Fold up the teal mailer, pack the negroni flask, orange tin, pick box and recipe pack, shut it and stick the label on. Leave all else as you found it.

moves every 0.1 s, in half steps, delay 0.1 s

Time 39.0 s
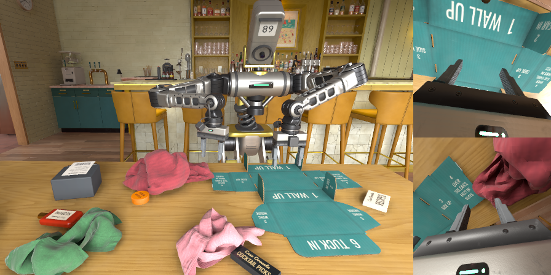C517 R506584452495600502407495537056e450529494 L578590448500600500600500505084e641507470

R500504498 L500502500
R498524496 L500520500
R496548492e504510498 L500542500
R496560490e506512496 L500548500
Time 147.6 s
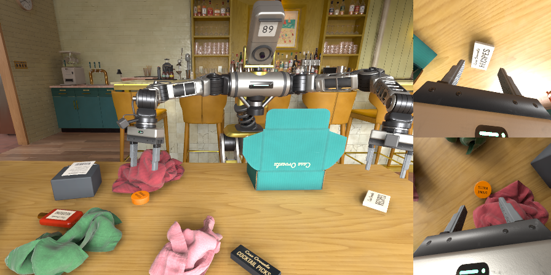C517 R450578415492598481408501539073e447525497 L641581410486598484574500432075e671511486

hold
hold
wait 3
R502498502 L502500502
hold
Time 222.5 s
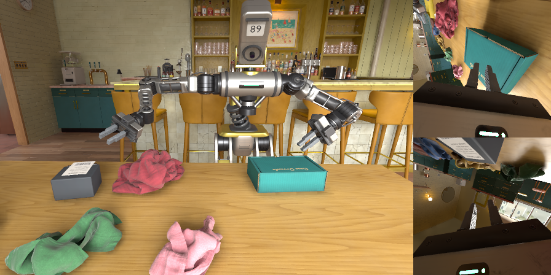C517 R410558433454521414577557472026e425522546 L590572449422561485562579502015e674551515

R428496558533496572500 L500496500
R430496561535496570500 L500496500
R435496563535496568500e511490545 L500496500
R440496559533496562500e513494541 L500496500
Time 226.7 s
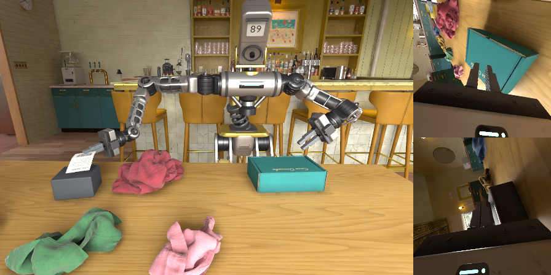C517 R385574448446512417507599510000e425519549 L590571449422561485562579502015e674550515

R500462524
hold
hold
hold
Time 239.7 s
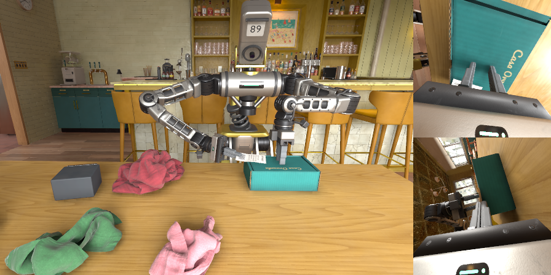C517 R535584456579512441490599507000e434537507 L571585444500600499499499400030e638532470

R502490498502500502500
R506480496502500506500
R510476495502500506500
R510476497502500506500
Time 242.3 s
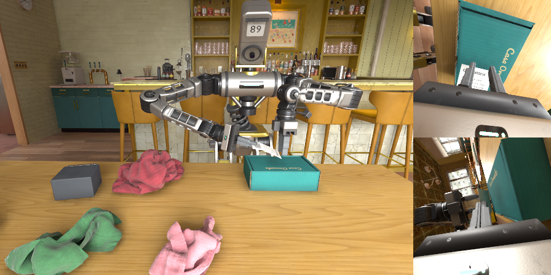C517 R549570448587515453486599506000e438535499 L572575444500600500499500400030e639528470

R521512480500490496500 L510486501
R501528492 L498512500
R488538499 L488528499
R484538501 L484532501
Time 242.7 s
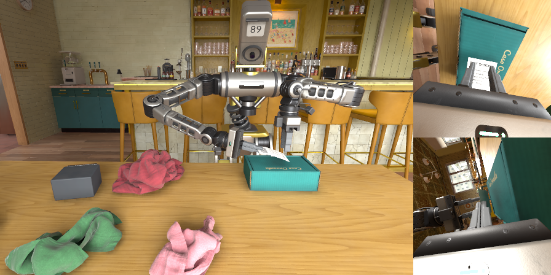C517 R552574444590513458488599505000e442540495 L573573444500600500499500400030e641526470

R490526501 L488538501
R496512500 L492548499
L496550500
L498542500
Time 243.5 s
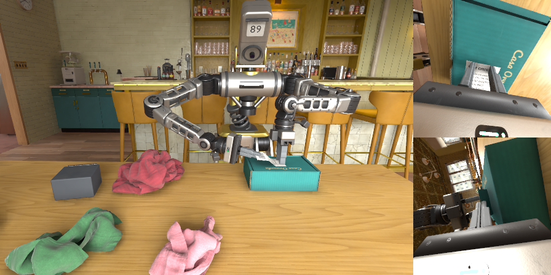C517 R551579444590513458488599504000e443540495 L571585445500600500499500400030e638532470

hold
hold
R500500498500500500500
hold
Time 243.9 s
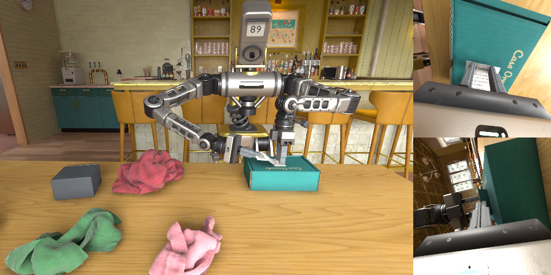C517 R551579444590513458488599504000e443540495 L571585445500600500499500400030e638532470

hold
hold
R500502498500500500500
hold
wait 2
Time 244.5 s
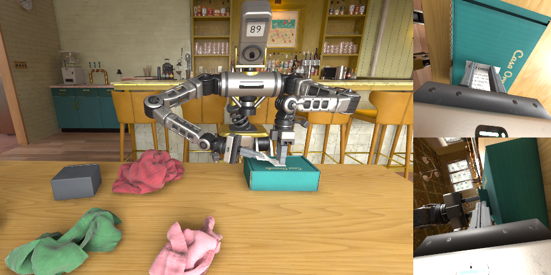C517 R551579444590512458488599503000e443540495 L571585445500600500499500400030e638532470

R500500498502500500523
hold
R502504500
hold
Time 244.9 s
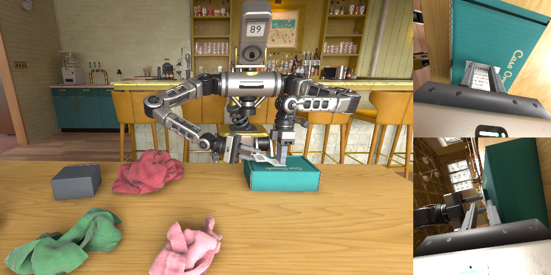C517 R551579444590512458488599503023e443540495 L571585444500600499499499400030e639532470

hold
hold
hold
R494500502502500500500
R488500505
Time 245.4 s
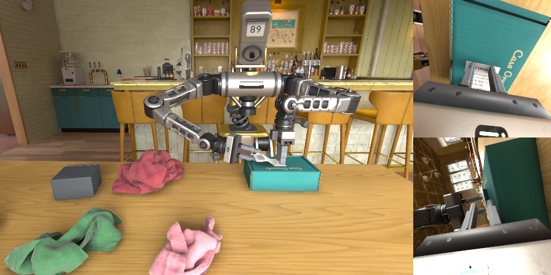C517 R551579444590512458488599504023e443540495 L571585444500600499499499400030e639532470

R488500505502500498500
R490500503502500498500
R490500503
R488502503
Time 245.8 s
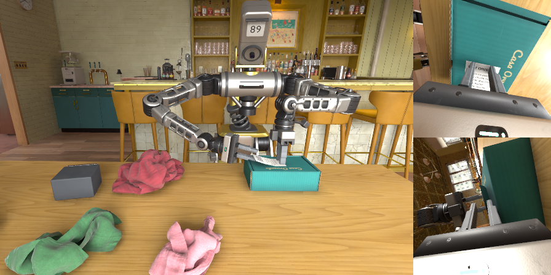C517 R548579446590512458489599505023e441538496 L571585444500600499499499400030e639532470

R488502503
R490502503
R492502503
hold
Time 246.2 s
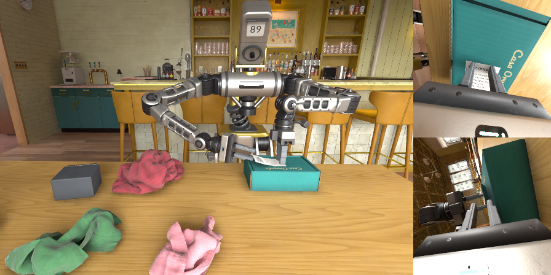C517 R546579447590512458489599505023e440537498 L571585444500600499499499400030e639532470

hold
R482498505
R465496515
R451486522
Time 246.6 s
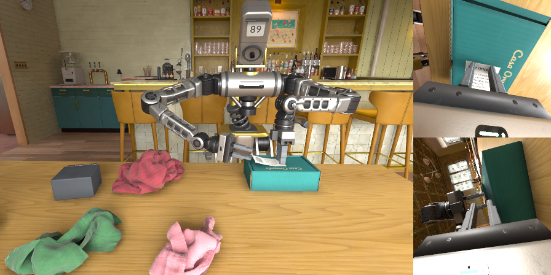C517 R542578448590512458489599505023e437535500 L571585444500600499499499400030e639532470

R444474522
R444470522
R451472520
R471484510
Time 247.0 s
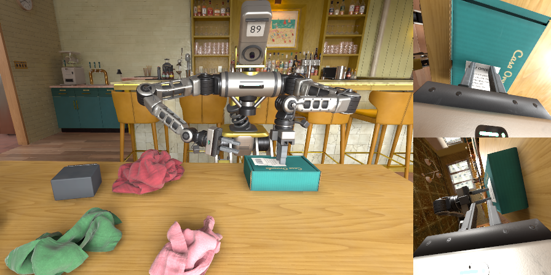C517 R530572453590512458489599505023e431526511 L571585444500600499499499400030e639532470

hold
R500502498
hold
L500512502
L492498501
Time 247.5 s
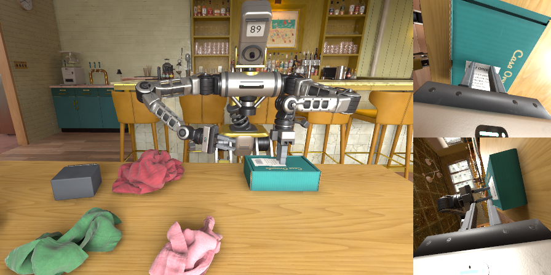C517 R529572454590512458489599505023e430525512 L571585444500600499499499400030e639532470

L482482501
L464478501
L454488501
L458506501
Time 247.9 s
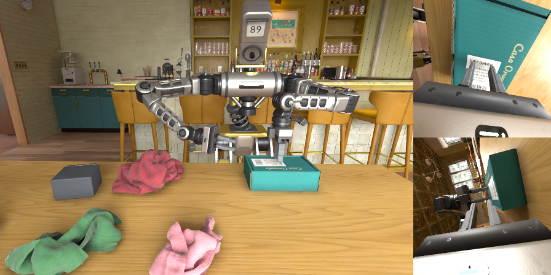C517 R529572454590512458489599505023e430526512 L566582444500600500499500400030e632531468

L470516500
L484524499
L496528500
L500520502
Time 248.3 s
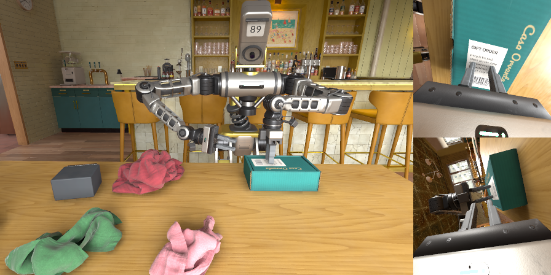C517 R529572454590512458489599505023e430525512 L560585444500600500499500400030e629533467

L500518502
L498500502
L492482501
L472478502
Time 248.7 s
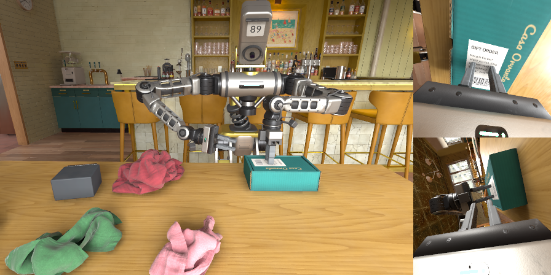C517 R529572454590512458489599505023e430526512 L560585445500600500499500400030e628532467

L458488501
L458504501
L470516500
L484526501
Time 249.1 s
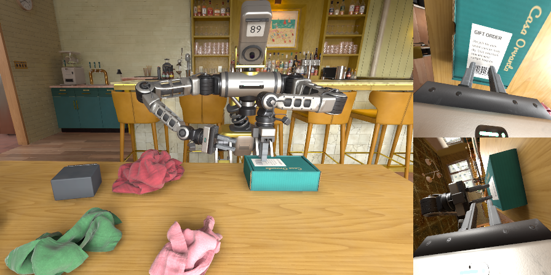C517 R529572454590512458489599505023e430526512 L552583445500600500499500400030e620532465

L494528498
R500500500 L500520500
L500520500
hold
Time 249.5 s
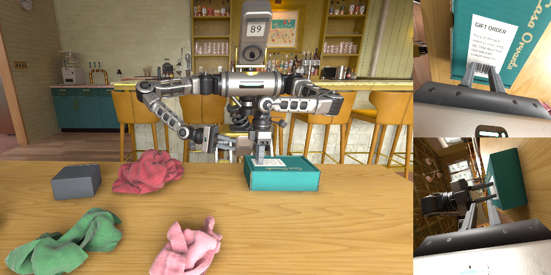C517 R529571454590512458489599505023e430525512 L551585445500600499499499400030e620533465

hold
R496496498500500500509 L500492500
R494492500500500500518 L504460500502500500513e504474496
R494488502 L524432498e522458496
R496488504500500500510 L548422500500500502516
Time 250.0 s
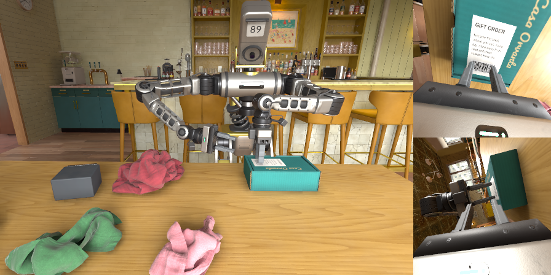C517 R528571454590512458489599505041e429525513 L551580445500600499499499400043e622528465

R496488502 L564428499
R494490502500500500509 L568434499502500500511
R494490502 L562444499
R494490502 L550456498e539468511
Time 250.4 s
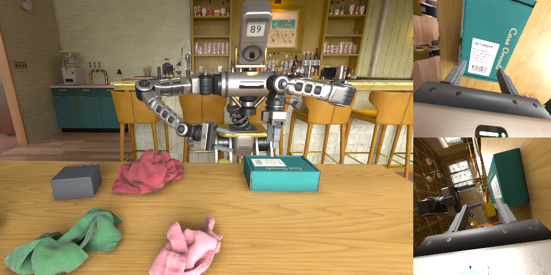C517 R527568454590512458489599505060e429523515 L563566445499600500499500400070e631523466

L528474500e523472506
Le504488502
hold
hold
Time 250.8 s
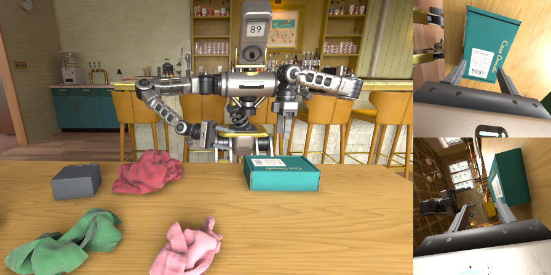C517 R526567455590512458489599505060e428523516 L570560445500600500499500400070e637519468

hold
hold
R500498502
hold
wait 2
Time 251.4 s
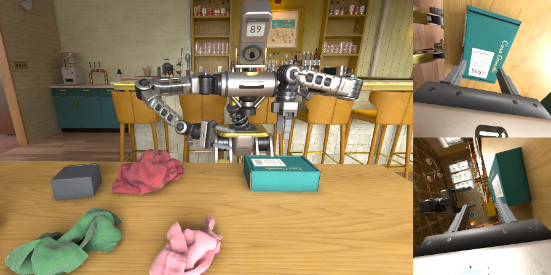C517 R526567455590512458489599505060e428523516 L570560445500600500499500400070e637519468

L486528499500500500488
L474556500500500500473
L466572501
L464576501500500500487
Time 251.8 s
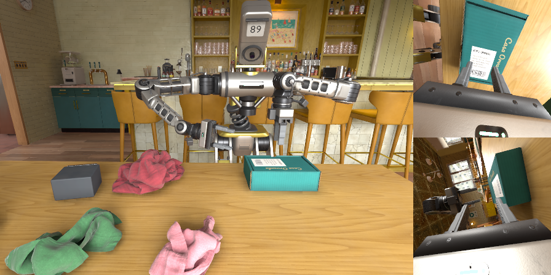C517 R526567455590512458489599505060e428523516 L565570444500600500499500400043e633524467

L466574501
L472564500
L484548501
L494534500
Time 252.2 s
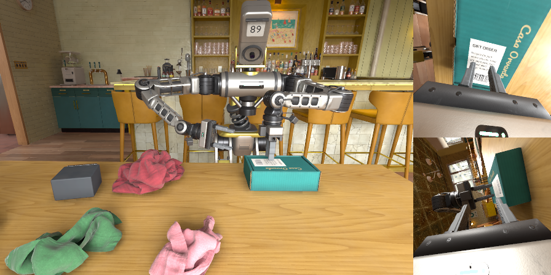C517 R526567455590512458489599505060e428523516 L559583445500600500499500400030e628531466

L504518500
L510506499
L514506499
L516506501
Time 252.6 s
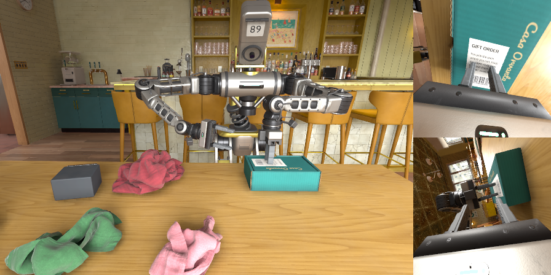C517 R526567455590512458489599505060e428523516 L560585445500600500499500400030e629532467

hold
hold
hold
L508470499
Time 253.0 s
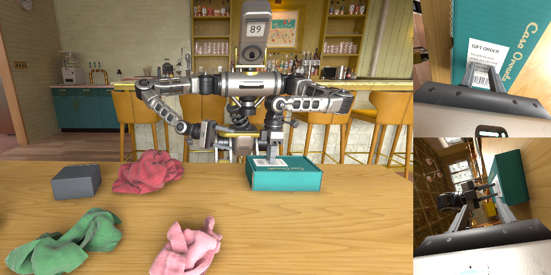C517 R526567455590512458489599505060e428523516 L561585445499600499499499400030e630532467

L514434501502500498524
L528408500e522450500
L542406499500500500525e533450506
L546414499e537454509
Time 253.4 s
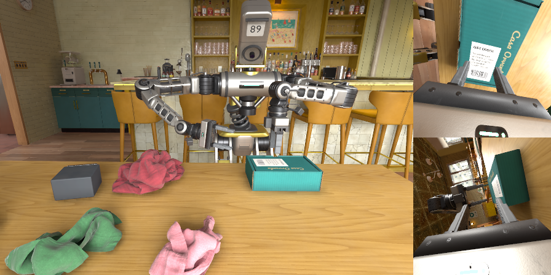C517 R526567455590512458489599505060e428523516 L566571444500600500499500400068e633526467

L538432499
L522460500
hold
hold
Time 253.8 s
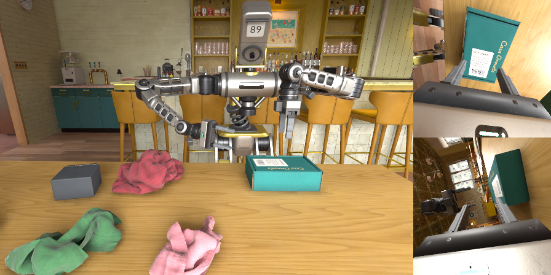C517 R526567455590512458489599505060e428523516 L572559445500600500499500400070e639518469

hold
L500500500
hold
hold
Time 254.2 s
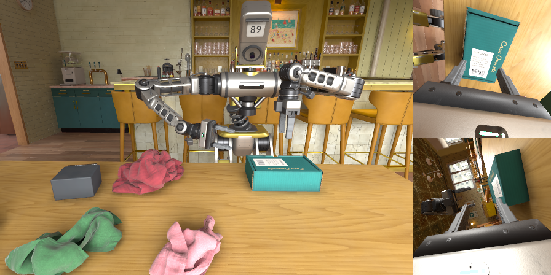C517 R526567455590512458489599505060e428523516 L572559444500600500499500400070e639518469

hold
hold
hold
hold
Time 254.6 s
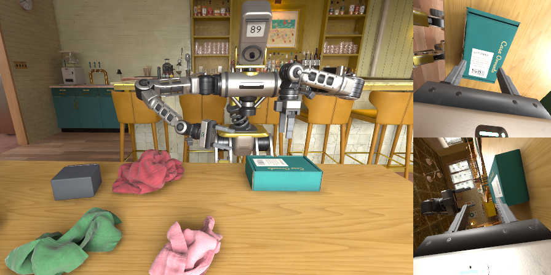C517 R526567455590512458489599505060e428523516 L572559444500600500499500400070e639518469

done
